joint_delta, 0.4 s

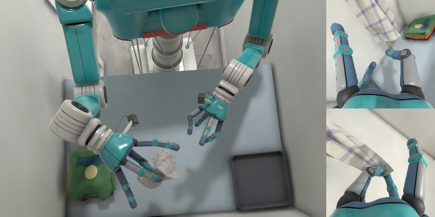R joints 52 11 11 113 50 -85 4, 547 -127 1347, 66 73 -14, 26 -5 96, 0, tips 0 3 121, 75 0 122, 0 9 127, -84 0 118. L joints 24 8 -28 124 16 -64 106, 475 7 1131, 72 -63 -28, -62 -77 13, 34, tips 0 24 123, 90 0 114, 0 -24 123, -96 0 108. Torso joints 554. Base. Camera 482 -100 1932, -13 2 -99, 16 99 0

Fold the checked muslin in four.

Rt500529470i500500500m500452444r499500499 L500500500500500500500499t500500501i504500496m500500500r500500500
